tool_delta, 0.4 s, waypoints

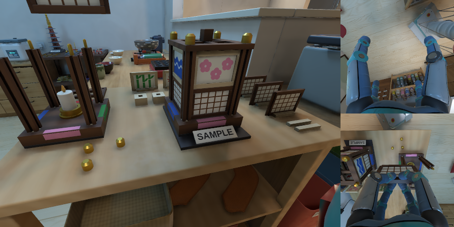R -145 -87 271, 0 100 0, -85 0 53, 10, tips 0 -13 122, 13 0 122, 0 11 123, -12 0 122. L -458 -103 -142, 0 100 0, 76 0 65, 126, tips 0 73 123, 73 0 123, 0 -73 123, -73 0 123. Base. Head -41 30. Camera 229, 0 50 87, 100 0 0

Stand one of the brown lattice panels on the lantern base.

R533578509499500500490t500518488i476498483m501474482r524498483 L500500500
